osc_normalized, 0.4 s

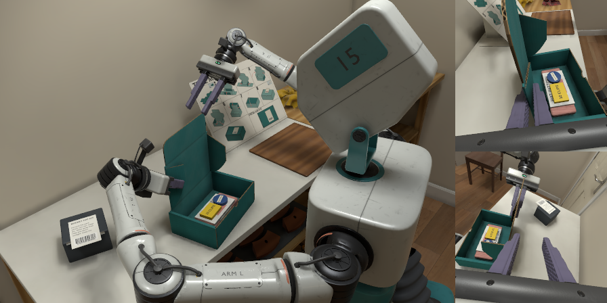R 595 -141 1094, 11 79 -60, 98 0 18, 45. L 548 55 951, 0 -79 -61, -100 0 -1, 9. Base. Camera -58 747 1606, 45 -72 -52, -86 -50 -5

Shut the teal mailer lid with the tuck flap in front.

[0.021, 0.507, 0.030, 0.000, 0.000, 0.000, 0.29, 0.000, 0.000, 0.000, 0.000, 0.000, 0.000, 0.90, 0.000, 0.000, 0.000]
